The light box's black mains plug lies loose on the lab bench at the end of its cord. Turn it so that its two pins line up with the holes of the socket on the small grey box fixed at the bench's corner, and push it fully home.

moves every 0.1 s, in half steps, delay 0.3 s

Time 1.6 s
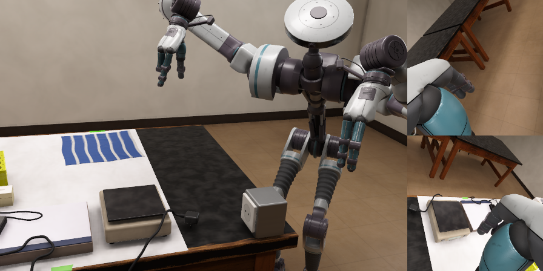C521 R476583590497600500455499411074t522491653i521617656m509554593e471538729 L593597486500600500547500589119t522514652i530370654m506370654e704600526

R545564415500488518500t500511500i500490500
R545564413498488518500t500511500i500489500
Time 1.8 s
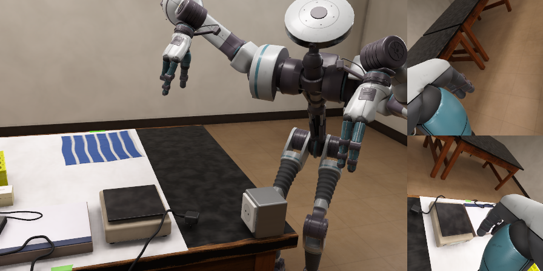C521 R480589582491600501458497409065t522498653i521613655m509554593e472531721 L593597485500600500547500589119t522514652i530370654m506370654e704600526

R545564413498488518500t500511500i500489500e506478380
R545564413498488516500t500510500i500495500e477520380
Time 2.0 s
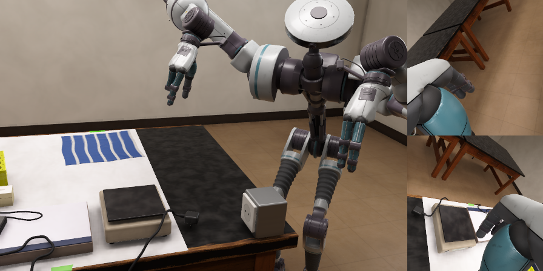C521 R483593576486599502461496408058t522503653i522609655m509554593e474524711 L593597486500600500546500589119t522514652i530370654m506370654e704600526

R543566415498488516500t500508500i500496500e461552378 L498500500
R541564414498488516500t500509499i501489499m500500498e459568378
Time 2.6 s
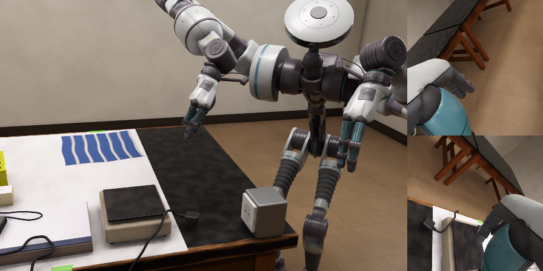C521 R496614548467594500475491404030t522522653i522591654m509554592e472524674 L592597486500600500546500589119t522514652i530370654m506370654e704600526

R537568418500488518500e487608389
R532574421500488518500e490620396
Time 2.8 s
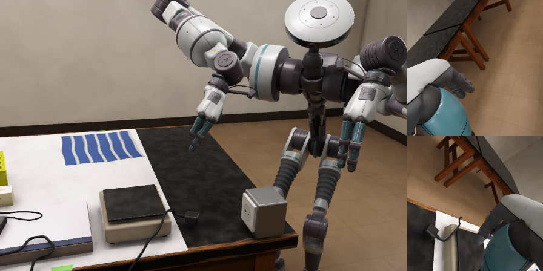C521 R500620539461592499478490403034t522519653i522594655m508554593e469532662 L593597485500600500546500589119t522514652i530370654m506370654e704600526

R523586430498490516500e494618412
R512594440498492514500e496612430
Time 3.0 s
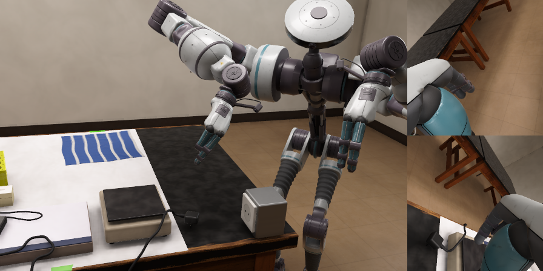C521 R504627531455589498483489402033t522521653i522595655m509554593e467541650 L593597486500600500546500589119t522514652i530370654m506370654e704600526

R506584455497492510500e499594450
R500566470499494508500e494584471
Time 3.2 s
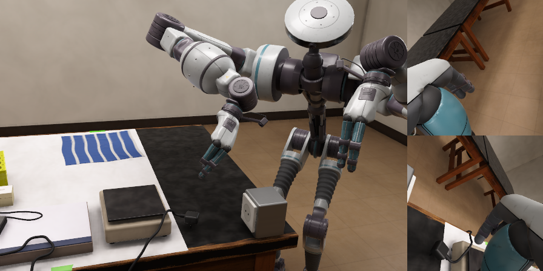C521 R506634523450587497487489401033t522521653i522595655m509554593e466552639 L593597486500600500547500589119t522514652i530370654m506370654e704600526

R500536484e496556484
R499516494
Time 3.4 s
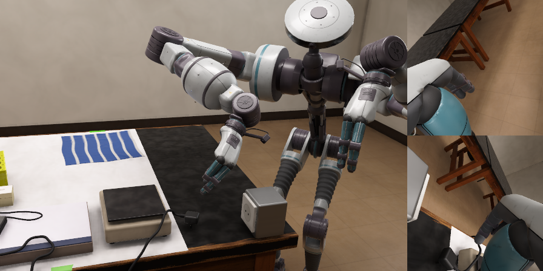C521 R507643517447584496490489401033t522521653i522595655m509554593e466563631 L593597485500600500546500589119t522514652i530370654m506370654e704600526

hold
hold
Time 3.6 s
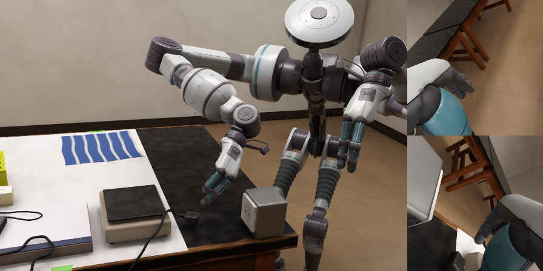C521 R507649515445583495492489401033t522521653i522595655m509554593e466572628 L593597485500600500546500589119t522514652i530370654m506370654e704600526

hold
R494510499
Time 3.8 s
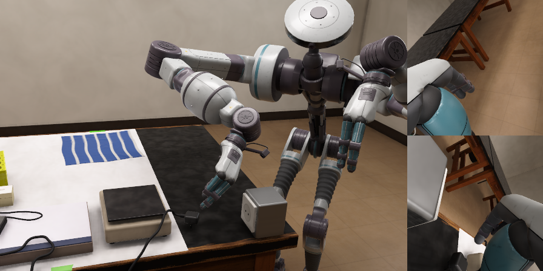C521 R507650514444583495492488401033t522521653i522595655m509554593e466575627 L593597486500600500547500589119t522514652i530370654m506370654e704600526

R488522498
R481534497502498502500
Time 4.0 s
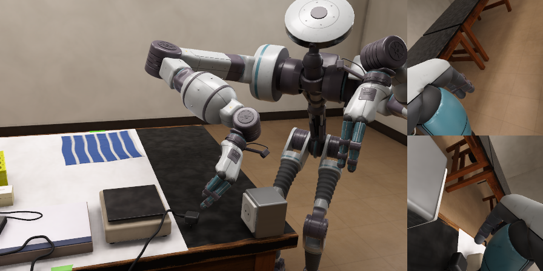C521 R507650514444583494492488401033t522521653i522595655m509554593e466575627 L593597486500600500547500589119t522514652i530370654m506370654e704600526

R477538497
R477536497
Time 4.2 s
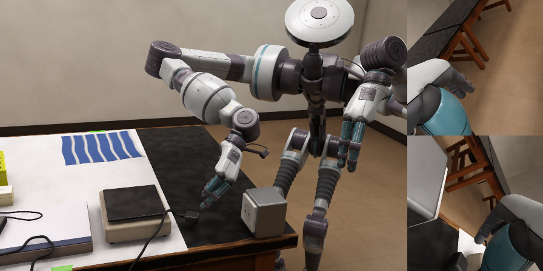C521 R507651514444583494492488401033t522521653i522595655m509554593e466575627 L593597486500600500547500589119t522514652i530370654m506370654e704600526

R479532497
R484526498
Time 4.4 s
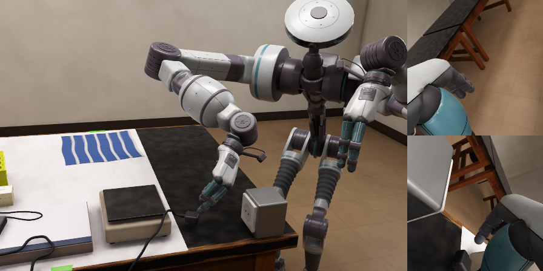C521 R505655514444583495493489401033t522521653i522595655m509554593e465577627 L593597486500600500547500589119t522514652i530370654m506370654e704600526

R486522500t500502500i500498500e495518505
R488516500t500505500i500495500
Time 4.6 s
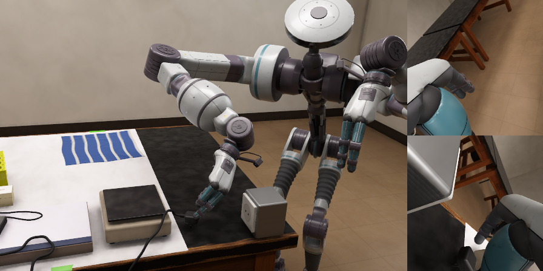C521 R502658513444583495493489401033t522521653i522595655m509554593e465578627 L593597485500600500547500589119t522514652i530370654m506370654e704600526

R490512499t500505500
Rt500504500i501495500
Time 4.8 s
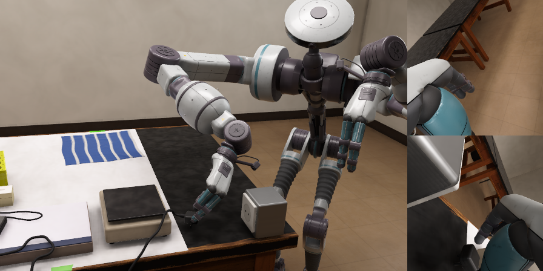C521 R501661513444583495493489401033t522521653i522595655m509554593e464580628 L593597486500600500547500589119t522514652i530370654m506370654e704600526

Rt500504500i501495500
Ri501495500
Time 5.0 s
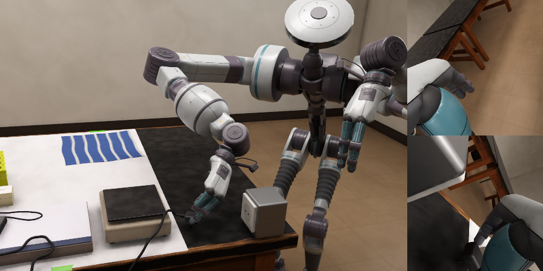C521 R500663513444583495493489401029t522524653i522592655m509554593e464582628 L593597486500600500547500589119t522514652i530370654m506370654e704600526

Rt499503500i500495500
Rt499503500i500495500
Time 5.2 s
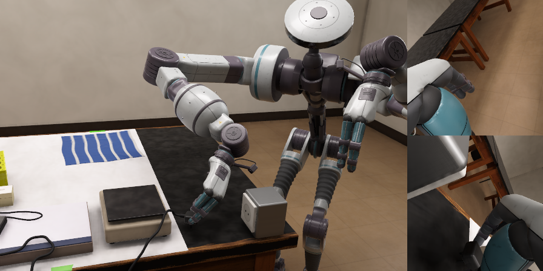C521 R499663513444583495493489401026t522526653i522590655m509554593e464582628 L593597486500600500547500589119t522514652i530370654m506370654e704600526

Rt500504500i500495500
Rt500504500i500498500
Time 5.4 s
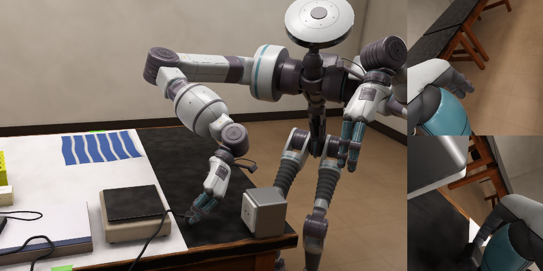C521 R499663513444583495493489401022t522528653i523587655m509554593e464582628 L593597486500600500547500589119t522514652i530370654m506370654e704600526

Rt501506499i501492498
Rt502522494i504476493m500500497
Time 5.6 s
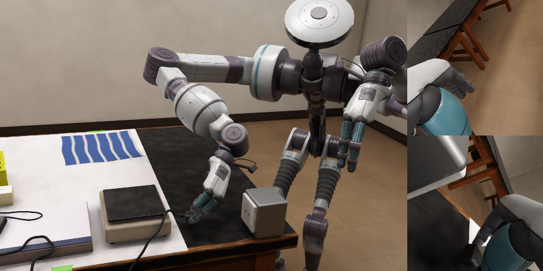C521 R499663513444583495493489401020t521529653i523585655m509554593e464582628 L593597486500600500547500589119t522514652i530370654m506370654e704600526

Rt504537487i507462485m500499496
Rt505542484i508459482
R500486500502500498500t505543483i508459481m500500496
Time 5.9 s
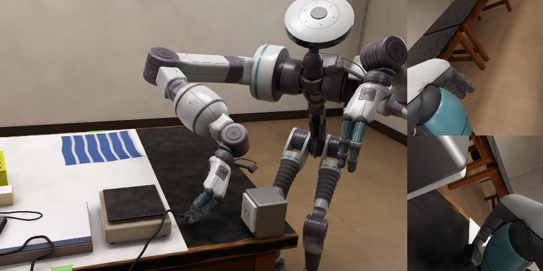C521 R499663513444583495493489401018t521530653i523584655m509554593e464582628 L593597486500600500547500589119t522514652i530370654m506370654e704600526

R498464500501500494500m500500496
R498444498500498486500m500500496
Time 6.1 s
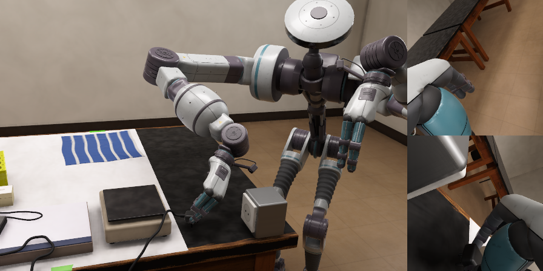C521 R499663513444583495493489401016t521532653i523581654m509554590e464582628 L593597486500600500547500589119t522514652i530370654m506370654e704600526

R502440498501494478500m500500496
R505452493504492469500e481490539
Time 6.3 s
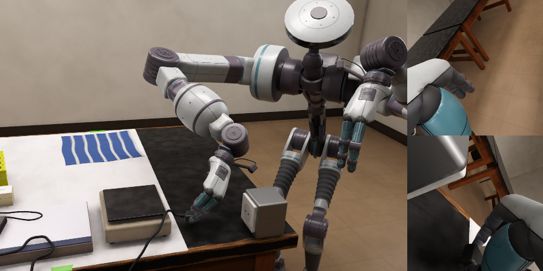C521 R499663513444583495493490401015t521532653i523581654m509553589e464581629 L593597485500600500547500589119t522514652i530370654m506370654e704600526

R507474493505492463500m500500496
R509492491505492461500
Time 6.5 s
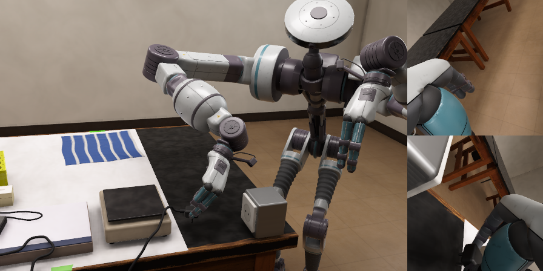C521 R499657513448585495493490401015t521532653i523581654m509554586e463579631 L593597485500600500547500589119t522514652i530370654m506370654e704600526

R509498491503492461500m500501497
R511498490503492461500
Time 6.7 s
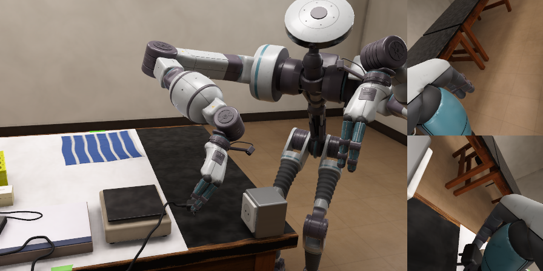C521 R500652513456590494495491400015t521532653i523581654m509554583e461577635 L593597486500600500547500589119t522514652i530370654m506370654e704600526

R509496493502492459500
R509498493502492459500m500501499
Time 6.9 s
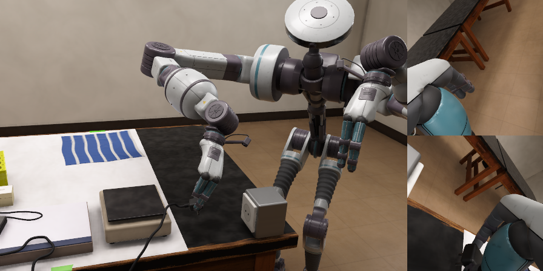C521 R502651512469595495497494400015t521532653i523581654m509554581e460578637 L593597486500600500547500589119t522514652i530370654m506370654e704600526

R509502491502492459500e490534514
R509504491505492461500e491536511
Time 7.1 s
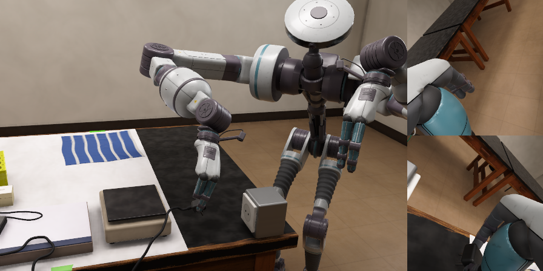C521 R503651511481598495499495400015t521532653i523581654m509555580e459579640 L593597485500600500547500589119t522514652i530370654m506370654e704600526

R511506490505492461500e494544503
R511504490503492461500
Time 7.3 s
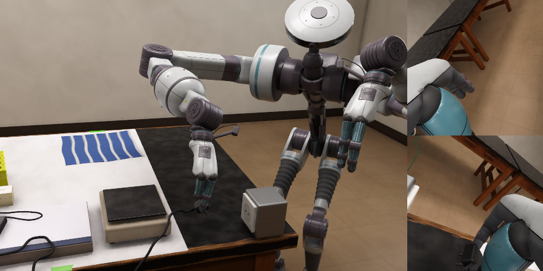C521 R505651510495600496501496400015t521532653i523581654m509555580e457581641 L593597486500600500547500589119t522514652i530370654m506370654e704600526

R513510492503492461500
R511506488503492461500
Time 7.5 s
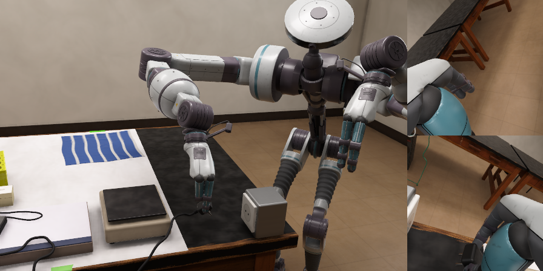C521 R506651509509600497503497400016t521532653i523581654m509556579e457585642 L593598486500600500547500589119t522514652i530370654m506370654e704600526

R513510488505492461500e503542494
R513512490504492459500e506536485
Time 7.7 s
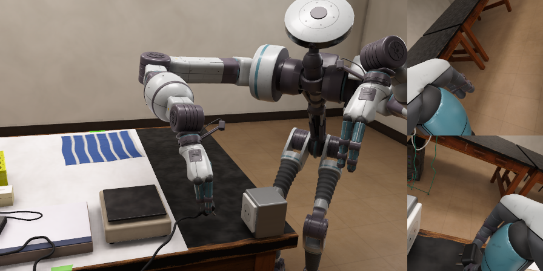C521 R508652508522598499506498400016t521532653i523581654m509556579e456589643 L593598486500600500547500589119t522514652i530370654m506370654e704600526

R515512490502492459500e506534487
R515516492503492461500e508542485
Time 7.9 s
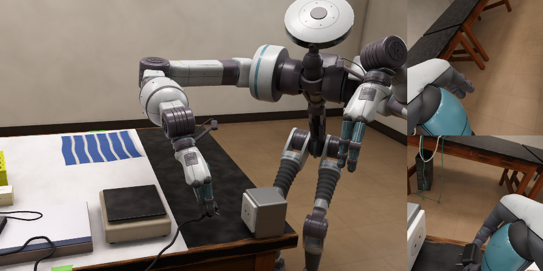C521 R510652507534594500508497400016t521532653i523581654m509556579e456593642 L593597486500600500547500589119t522514652i530370654m506370654e704600526

R513514490503492461500e511546478
R517514492503492461500e513552478
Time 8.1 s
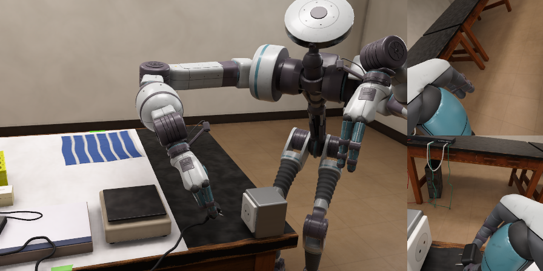C521 R512652506547588503511498401016t521532653i523581654m509556579e457597641 L593597486500600500547500589119t522514652i530370654m506370654e704600526

R525518494505492461500
R530516498503492465500
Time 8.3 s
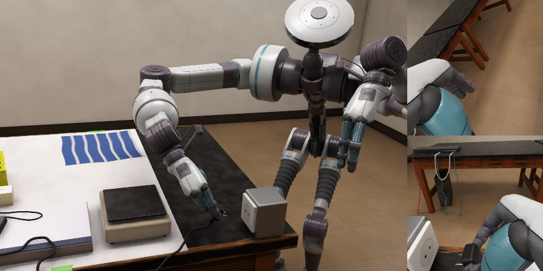C521 R513653505555583505513497401016t521532653i523581654m509556579e457601639 L593597486500600500547500589119t522514652i530370654m506370654e704600526

R531516504503494475500
R525510507500498488500
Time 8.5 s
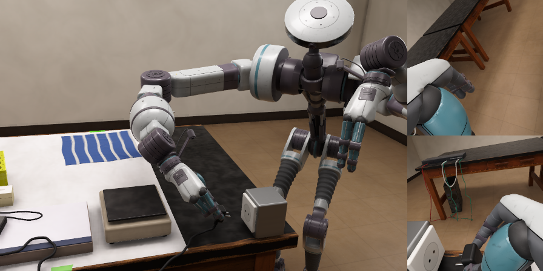C521 R515655504568573508516496401016t521532653i523581654m509556579e459605637 L593597486500600500547500589119t522514652i530370654m506370654e704600526

R515504506
R505500503500500498500
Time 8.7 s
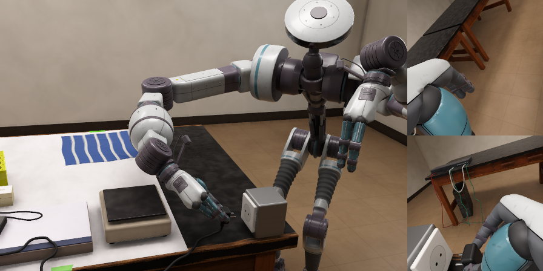C521 R519656504576564511518495402016t521532653i523581654m509556579e460612636 L593597485500600500547500589119t522514652i530370654m506370654e704600526

hold
hold
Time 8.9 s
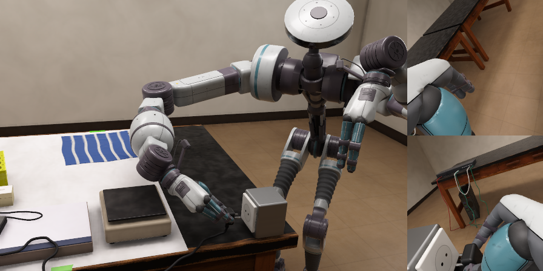C521 R521657505579560512519495402016t521532653i523581654m509556579e461615635 L592597485500600500547500589119t522514652i530370654m506370654e704600526

hold
hold
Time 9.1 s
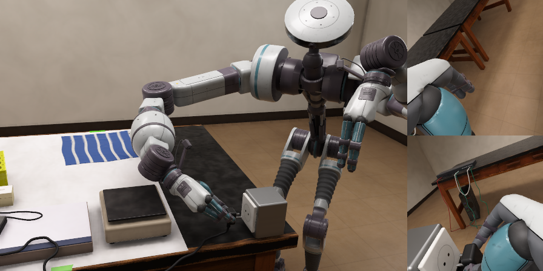C521 R522657505579560511519494402016t521532653i523581654m509556579e461615636 L593597486500600500546500589119t522514652i530370654m506370654e704600526

R504498501504500497500
R508498501507498495500
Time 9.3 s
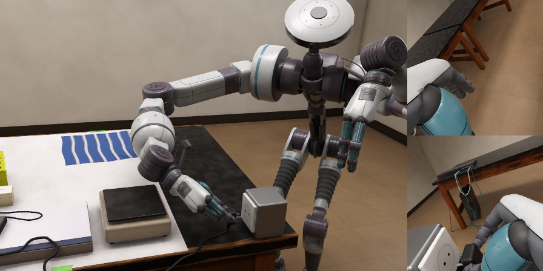C521 R522657505580559512519494402016t521532653i523581654m509556579e461615636 L593597485500600500546500589119t522514652i530370654m506370654e704600526

R512496502509498493500
R515496504509498493500
R513496504505498495500
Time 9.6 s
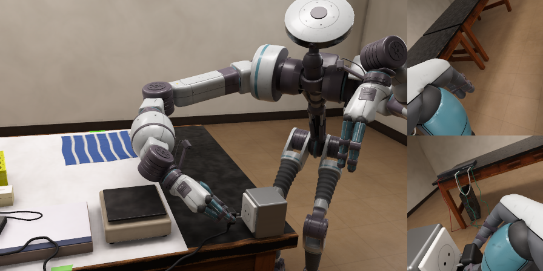C521 R522657505580559512519495402016t521532653i523581654m509556579e461615636 L593597486500600500546500589119t522514652i530370654m506370654e704600526

R510498503
hold
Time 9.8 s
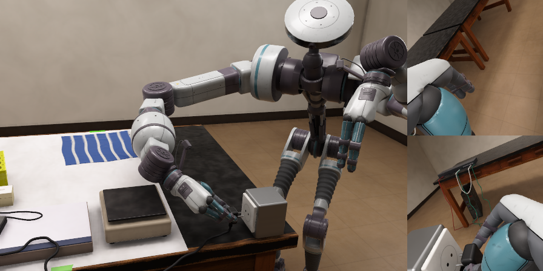C521 R524657505581557514519497402016t521532653i523581654m509556579e461615635 L593597485500600500547500589119t522514652i530370654m506370654e704600526

R502500502
hold
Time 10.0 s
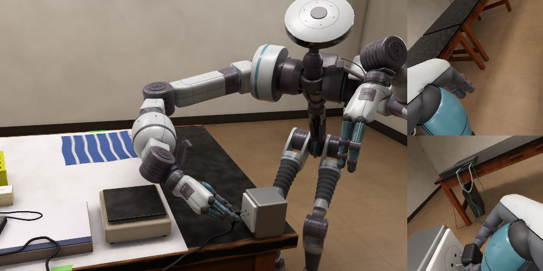C521 R525656506582555516520499402016t521532653i523581654m509556579e462615634 L593597486500600500547500589119t522514652i530370654m506370654e704600526

hold
hold
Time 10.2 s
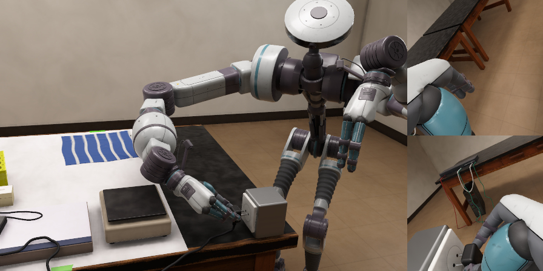C521 R526656506582555516520499402016t521532653i523581654m509556579e462615634 L593597486500600500547500589119t522514652i530370654m506370654e704600526

R502498502498502502500
R505498503496502503500
R506496503496502503500
R508498503
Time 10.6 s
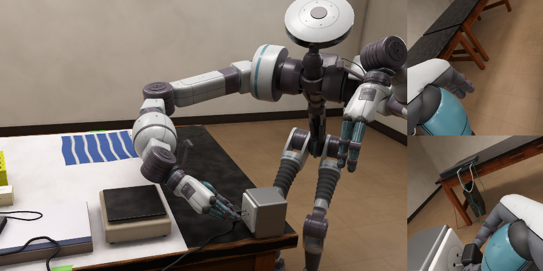C521 R526656506582555516520499402016t521532653i523581654m509556579e461615634 L593597486500600500547500589119t522514652i530370654m506370654e704600526

R508500501
R508502503t507542483i508459482
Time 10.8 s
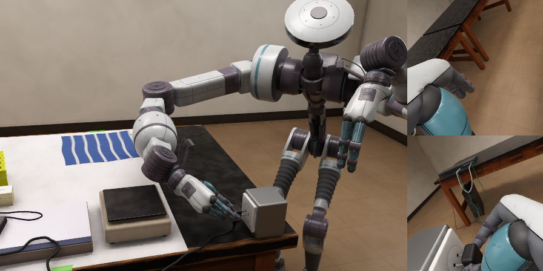C521 R526656506582556515519499402016t521532653i523581654m509556579e461614635 L593597485500600500547500589119t522514652i530370654m506370654e704600526

R508500503
R508498503
